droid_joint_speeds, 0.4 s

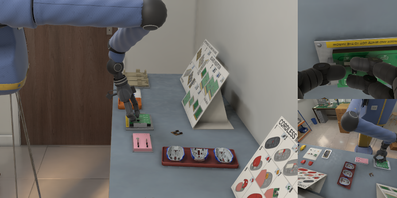R joints 91 10 -117 114 -69 -29 116, 638 69 819, 34 0 -94, 20 98 7, 3, tips 0 -14 158, 15 13 161, -15 9 159. Torso joints 745. Base. Camera 327 -2058 1554, 17 94 -29, 99 -17 2

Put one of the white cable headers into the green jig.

[-0.02, 0.00, -0.01, -0.01, 0.01, -0.01, 0.00, 1.00, 0.000, -0.004, 0.004, 0.000, -0.002, -0.002, 0.000, 0.000, 0.000, 0.000, 0.000, 0.000, 0.000]
